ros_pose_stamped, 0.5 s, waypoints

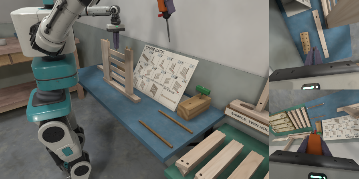R 463 -337 518, 41 -13 -90, 13 99 -8, 42. L 468 353 211, -1 0 -100, -99 -11 1, 6. Base. Camera 101 -909 563, 33 81 -49, 93 -38 1
right_pose: {position: {x: 0.4630, y: -0.3372, z: 0.5185}, orientation: {x: 0.054, y: 0.974, z: -0.055, w: 0.212}}
right_gripper: {position: 0.0418}
left_pose: {position: {x: 0.4679, y: 0.3530, z: 0.2113}, orientation: {x: 0.745, y: -0.667, z: -0.003, w: 0.005}}
left_gripper: {position: 0.0062}
base: {forward: 0.0000, left: 0.0000, turn_left: 0.000}

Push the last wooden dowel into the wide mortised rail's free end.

right_pose: {position: {x: 0.4625, y: -0.3367, z: 0.5203}, orientation: {x: 0.054, y: 0.974, z: -0.055, w: 0.212}}
right_gripper: {position: 0.0318}
left_pose: {position: {x: 0.3865, y: 0.2796, z: 0.3306}, orientation: {x: 0.733, y: -0.680, z: 0.004, w: -0.002}}
left_gripper: {position: 0.0000}
